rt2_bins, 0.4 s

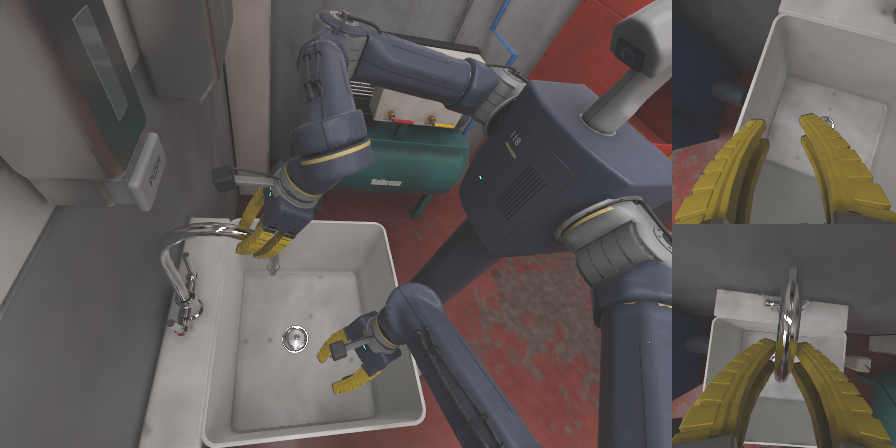R 655 84 1176, 44 -4 -90, -8 -100 0, 21. L 506 273 962, 44 15 -88, 31 -95 0, 42. Camera 645 366 1623, -26 -55 -80, -97 19 18

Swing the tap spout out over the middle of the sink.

0 128 129 128 128 128 126 136 128 128 128 128 128 128 161
